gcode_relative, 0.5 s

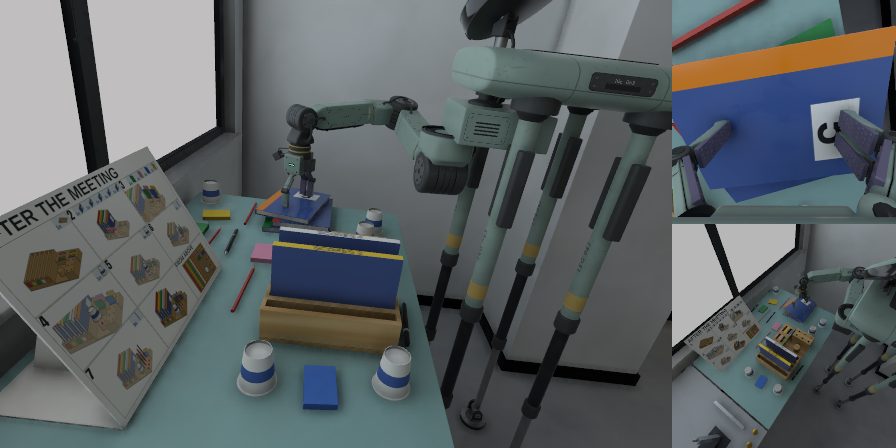R 604 -128 830, 0 0 -100, -35 -94 0, 116. Base. Camera 460 983 1269, 1 -91 -41, -99 -6 10

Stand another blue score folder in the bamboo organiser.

G91 G1 X0.1 Y-9.8 Z0.8 A0.0 B0.0 C-13.4 S114.7
